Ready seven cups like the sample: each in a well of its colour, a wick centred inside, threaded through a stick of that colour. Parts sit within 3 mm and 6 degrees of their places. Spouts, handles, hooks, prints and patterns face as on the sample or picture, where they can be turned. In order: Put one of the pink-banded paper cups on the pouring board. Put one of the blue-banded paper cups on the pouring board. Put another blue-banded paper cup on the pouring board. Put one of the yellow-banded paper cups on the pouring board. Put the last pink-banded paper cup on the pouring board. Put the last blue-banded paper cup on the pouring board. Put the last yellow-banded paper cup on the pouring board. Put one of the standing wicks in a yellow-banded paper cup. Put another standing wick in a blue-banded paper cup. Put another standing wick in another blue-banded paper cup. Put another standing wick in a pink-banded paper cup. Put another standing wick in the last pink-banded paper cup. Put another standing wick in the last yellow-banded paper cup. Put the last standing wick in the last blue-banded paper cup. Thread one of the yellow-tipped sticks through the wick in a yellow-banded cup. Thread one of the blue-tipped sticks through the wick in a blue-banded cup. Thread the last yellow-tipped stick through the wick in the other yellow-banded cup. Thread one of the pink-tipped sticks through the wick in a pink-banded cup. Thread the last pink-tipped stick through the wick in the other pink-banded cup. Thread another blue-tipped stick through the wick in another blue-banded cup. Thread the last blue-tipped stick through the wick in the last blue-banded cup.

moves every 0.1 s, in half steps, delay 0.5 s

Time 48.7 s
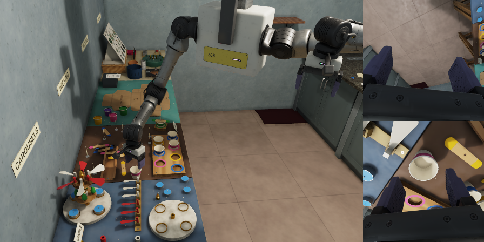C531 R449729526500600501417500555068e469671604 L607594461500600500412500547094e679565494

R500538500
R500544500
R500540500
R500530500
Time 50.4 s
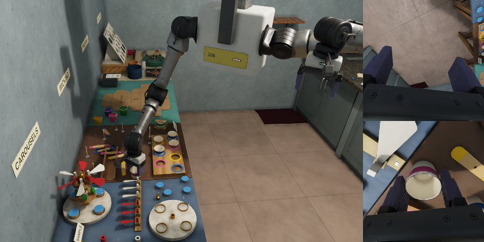C531 R449740526500600500416500555052e471671601 L607594461500600500412500547094e679565494

R500484500500502500500
R505466503500504500500
R518450514500514500500
R538446528500522500500
R560458541500524500500
R575476551500522500500
R580492556500520500500
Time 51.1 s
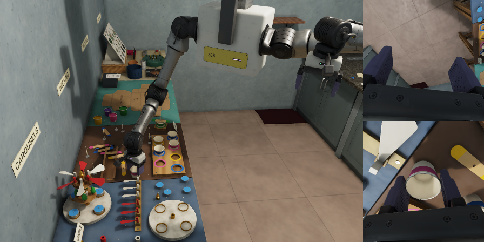C531 R449737526500600500417500556051e471671603 L607594461500600500412500547094e679565494

R582500555500518498500
R577510553500518498500
R568516547500520500500
R543524530500516500500
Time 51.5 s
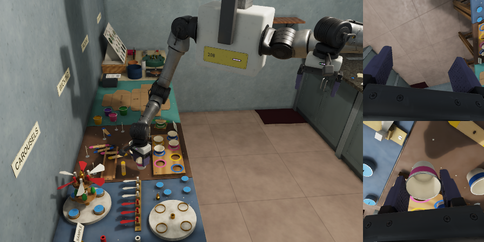C531 R460728534500600500427500568051e478674613 L607594461500600500412500547094e679565494

R518524512500510500500
R502516501
hold
hold
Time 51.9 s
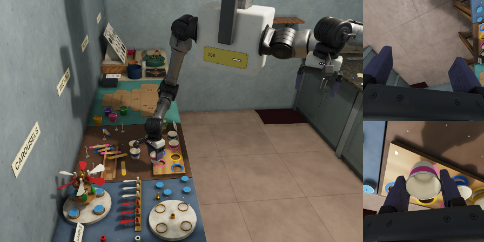C531 R476730545500600500437500577051e490675625 L607594461500600500412500547094e679565494

hold
hold
hold
R498514499
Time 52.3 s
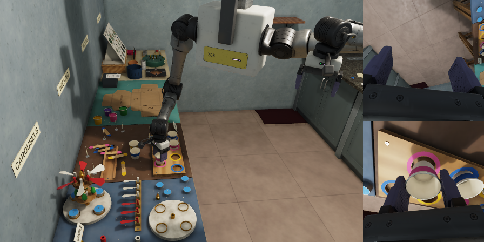C531 R478733546500600500440500580051e493675626 L607594461500600500412500547094e679565494

R498528499
R500530498
R500524500502500500512
R500514500
hold
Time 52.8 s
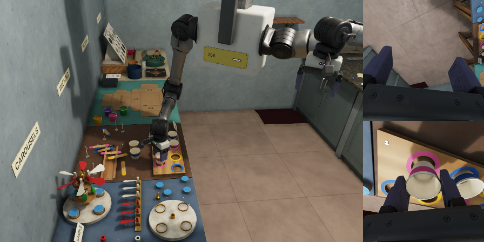C531 R478734546500600500440500580051e493675626 L607594461500600500412500547094e679565494

hold
hold
hold
R500482500
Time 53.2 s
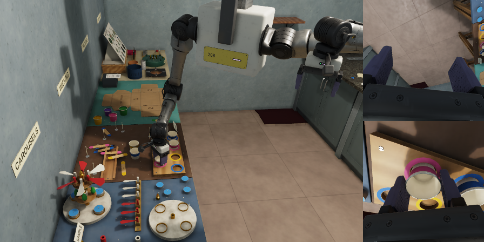C531 R478739546500600501440500580056e493676625 L607594461500600500412500547094e679565494

R498464500500498500504
R491450504500486500500
R480446509500474500500
R460450521500468500500
R439462530500466500500
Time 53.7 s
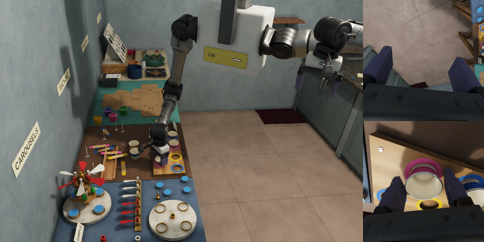C531 R478739546500600501440500580063e493676625 L607594461500600500412500547094e679565494

R422476541500466500500
R410488545500468500500
R407498548500472500500
R408504546500474500500
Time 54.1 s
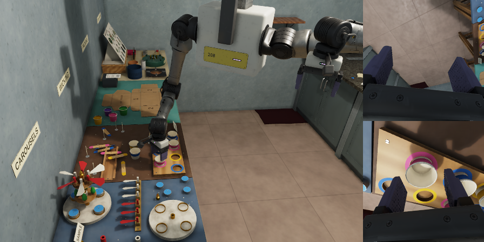C531 R475728547500600500431500572067e486674629 L607594461500600500412500547094e679565494

R421510539500470500500
R439516530500470500500
R465522517500476500500
R489524507500486500500
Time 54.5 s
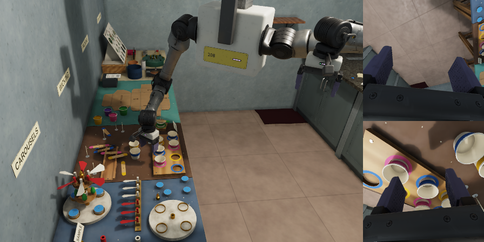C531 R459724556500600500416500554067e471667637 L607594461500600500412500547094e679565494

R500516500
hold
hold
hold
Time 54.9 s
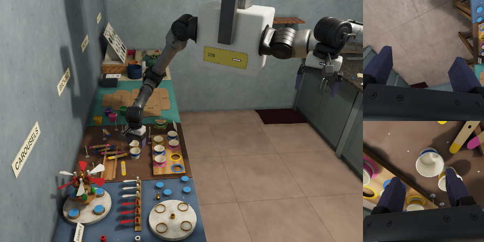C531 R444726563500600500407500536067e462661641 L607594461500600500412500547094e679565494

R500512500
R500526502
R500538500
R500544500
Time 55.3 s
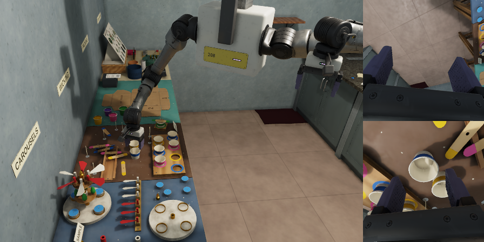C531 R443729564500600500405500532067e462661640 L607594461500600500412500547094e679565494

R500540500
R500530500
R500516500
hold
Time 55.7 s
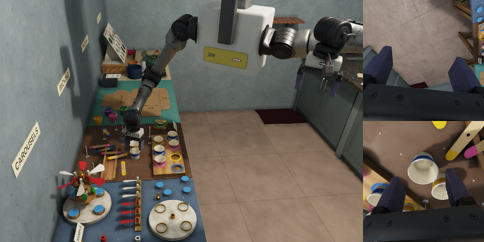C531 R443733564500600500405500532067e463662639 L607594461500600500412500547094e679565494

hold
R500500502500500500484
hold
R500500500
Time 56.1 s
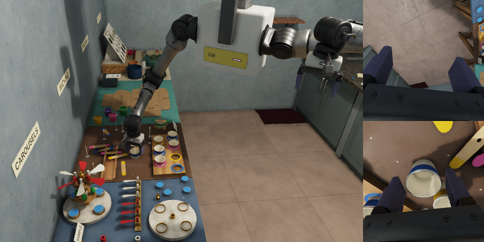C531 R443740564500600500405500532067e465664637 L607594461500600500412500547094e679565494

hold
hold
hold
hold
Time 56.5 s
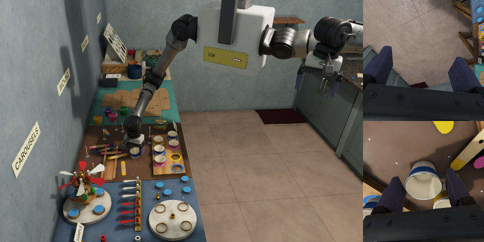C531 R443740564500600500405500532063e465664637 L607594461500600500412500547094e679565494

hold
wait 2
R500480500500502500500
R504456499500508500500
R520434491500520500500
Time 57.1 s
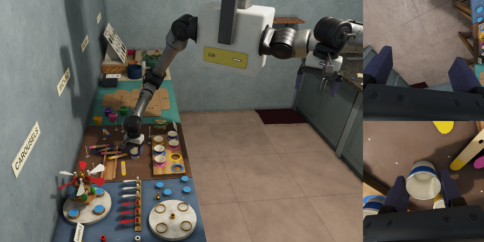C531 R443740564500600500405500532052e465664637 L607594461500600500412500547094e679565494

R544424478500530500500
R574438467500532500500
R591460458500532500500
R604482453500528498500
R606492453500526498500
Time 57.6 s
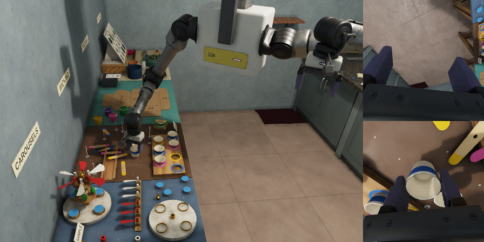C531 R445732563500600500408500538052e465663639 L607594461500600500412500547094e679565494

R606498453500526500500
R604502453500526500500
R605504451500524500500
R602510454500524500500
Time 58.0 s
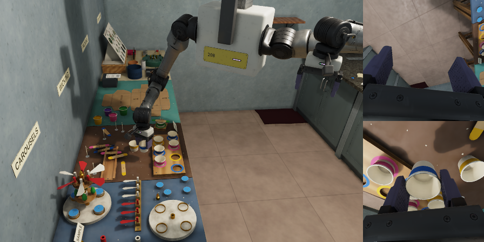C531 R462723555500600500418500558052e475668636 L607594461500600500412500547094e679565494

R594524457500528500500
R580538465500530500500
R550544479500524500500
R521540493500514500500
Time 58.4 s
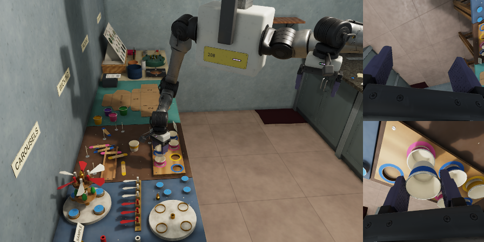C531 R484723546500600500430500572052e491675627 L607594461500600500412500547094e679565494

R502526500500506500500
hold
hold
hold
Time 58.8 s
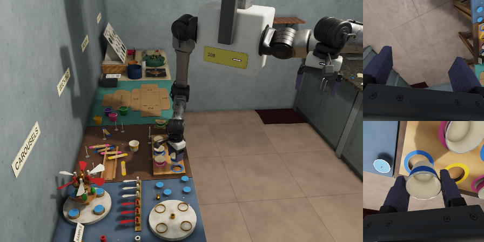C531 R500730538500600500445500584052e506677620 L607594461500600500412500547094e679565494

hold
hold
R500514500
R500528498
R501530498
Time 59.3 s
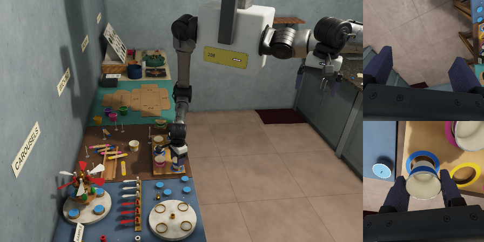C531 R501733538500600500448500585052e507677619 L607594461500600500412500547094e679565494

R500524498500500500512
hold
R500504498
hold
hold
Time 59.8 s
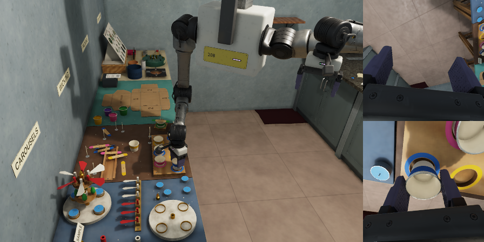C531 R500737538500600500448500585052e507677618 L607594461500600500412500547094e679565494

hold
hold
hold
R500482500500500500504
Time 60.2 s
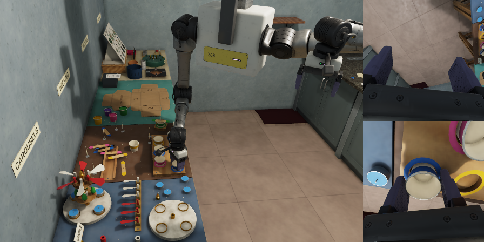C531 R500739538500600500448500585059e507677618 L607594461500600500412500547094e679565494

R497460503500502500500e492500510
R479440516500510500500
R458434529500518500500
R438450547500520500500
R422470557500518500500
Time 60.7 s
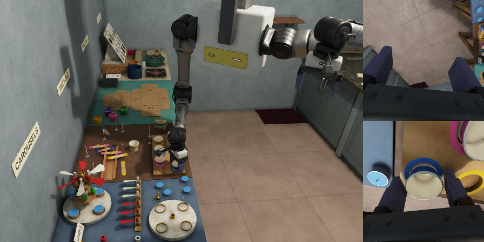C531 R501738537500600500448500585064e507677618 L607594461500600500412500547094e679565494

R411486564502516500500
R409494562500514500500
R410500562500514500500
R413502563500514500500
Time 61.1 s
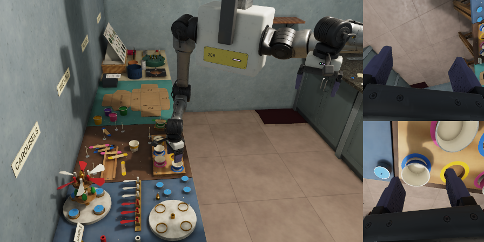C531 R493726543500600500457500590068e504677624 L607594461500600500412500547094e679565494

R411500564500516500500
R410500562500516500500
R412500561500514500500e460480537
R412502561500512500500e459478535
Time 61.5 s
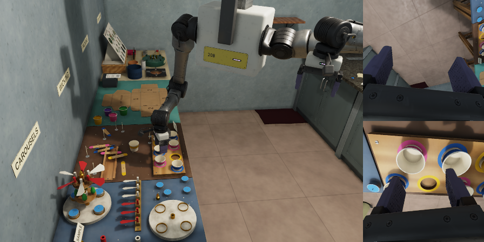C531 R475724556500600500467500594068e498674634 L607594461500600500412500547094e679565494

R412508561500512502500
R420514558500514502500
R446522539500514500500
R474526519500510500500
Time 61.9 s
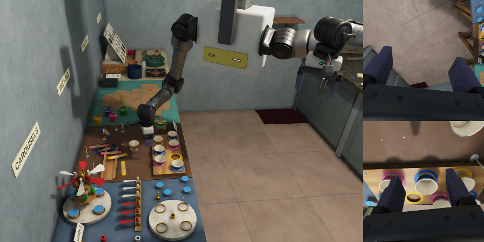C531 R456724569501600499477501597068e491670643 L607594461500600500412500547094e679565494

R495520503
hold
hold
R500500500
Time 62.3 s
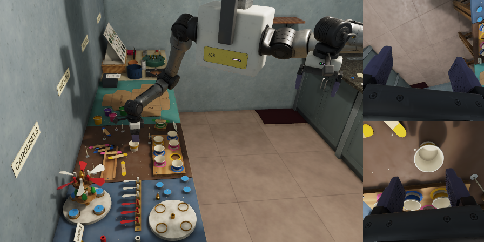C531 R440727580500600499486501599068e485667647 L607594461500600500412500547094e679565494

R500502500
R500512500
R500524500
R502538500
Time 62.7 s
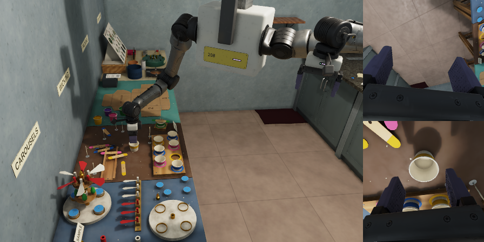C531 R439729581500600499488501599068e486667647 L607594461500600500412500547094e679565494

R500544500
R500540500
R500530500
R500516500
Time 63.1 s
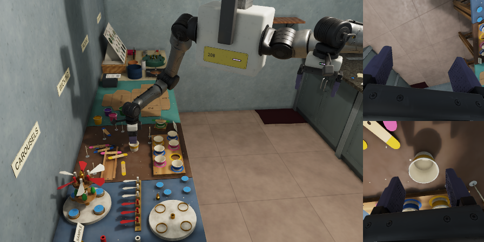C531 R439732581500600500488500599068e486668646 L607594461500600500412500547094e679565494

hold
hold
R500500500500500500483
hold
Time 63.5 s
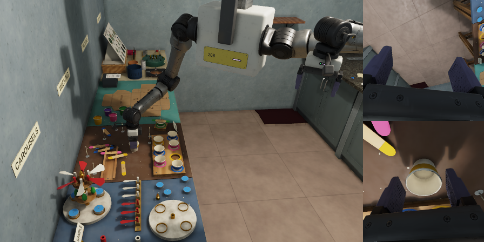C531 R440740581500600500488500599068e486669643 L607594461500600500412500547094e679565494

hold
hold
hold
hold
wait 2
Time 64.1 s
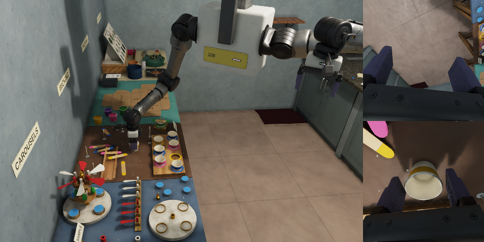C531 R439740581500600500488500599068e486669643 L607594461500600500412500547094e679565494

hold
hold
R500480500
R504458499
R521436493
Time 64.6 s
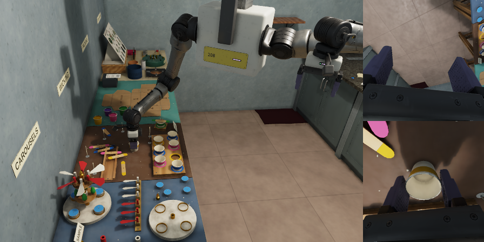C531 R439740581500600500488500599052e486669643 L607594461500600500412500547094e679565494

R544426485
R572438474
R591460469
R604482463
R606492463
